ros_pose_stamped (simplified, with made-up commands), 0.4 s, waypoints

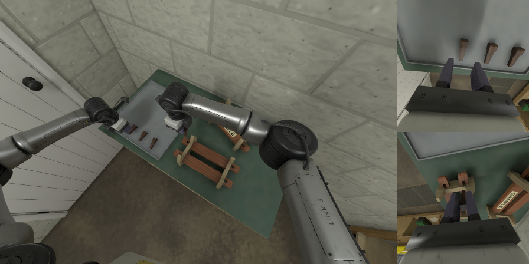R 471 151 170, -4 -4 -100, 96 -29 -3, 17. L 450 438 74, 13 -5 -99, -34 -94 0, 38. Base. Head 15 64. Camera 220 16 701, 42 11 -90, 25 -97 0
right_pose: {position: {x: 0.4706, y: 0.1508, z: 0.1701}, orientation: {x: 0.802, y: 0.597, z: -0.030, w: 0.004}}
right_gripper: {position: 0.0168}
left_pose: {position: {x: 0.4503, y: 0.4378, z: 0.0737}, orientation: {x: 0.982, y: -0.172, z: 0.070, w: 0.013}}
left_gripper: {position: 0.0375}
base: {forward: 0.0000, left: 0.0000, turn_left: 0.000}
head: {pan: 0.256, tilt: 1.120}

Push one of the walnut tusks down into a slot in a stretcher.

right_pose: {position: {x: 0.4632, y: 0.1480, z: 0.1208}, orientation: {x: 0.797, y: 0.603, z: -0.032, w: 0.022}}
right_gripper: {position: 0.0000}
left_pose: {position: {x: 0.4498, y: 0.4399, z: 0.0727}, orientation: {x: 0.983, y: -0.172, z: 0.068, w: 0.013}}
base: {forward: -0.0001, left: 0.0000, turn_left: 0.000}
head: {pan: 0.254, tilt: 1.120}
